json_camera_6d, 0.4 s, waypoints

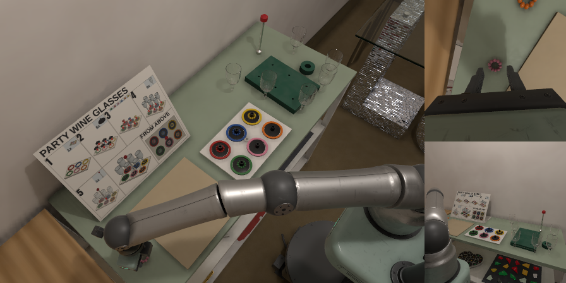R -204 323 901, 1 53 85, 20 -83 51, 46. Camera 976, -1 -53 -85
{"arm": {"position": [-0.204, 0.323, 0.901], "rotation": [-0.981, -0.163, 0.110, 0.196, -0.835, 0.515], "gripper": 0.046}}

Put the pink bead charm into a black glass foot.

{"arm": {"position": [-0.205, 0.338, 0.925], "rotation": [-0.981, -0.163, 0.110, 0.196, -0.835, 0.515], "gripper": 0.046}}
